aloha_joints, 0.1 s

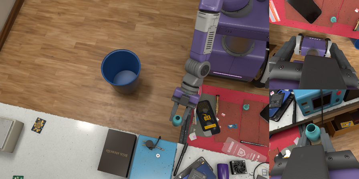R joints -3 38 -16 97 28 -15 -35, 666 -284 794, 80 -15 -58, -18 -98 0, 34. L joints -28 32 -11 86 -14 69 24, 480 66 868, 0 0 -100, 0 -100 0, 94. Torso joints 19. Camera 903 -308 1762, -31 -17 -93, -24 97 -9
[-0.484, 0.565, -0.187, 1.504, -0.248, 1.205, 0.424, 1.00, -0.057, 0.672, -0.273, 1.697, 0.488, -0.261, -0.609, 0.36, 0.019]

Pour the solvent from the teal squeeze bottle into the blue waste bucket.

[-0.484, 0.565, -0.187, 1.504, -0.249, 1.205, 0.424, 1.00, 0.012, 0.646, -0.277, 1.747, 0.473, -0.317, -0.570, 0.34, 0.019]
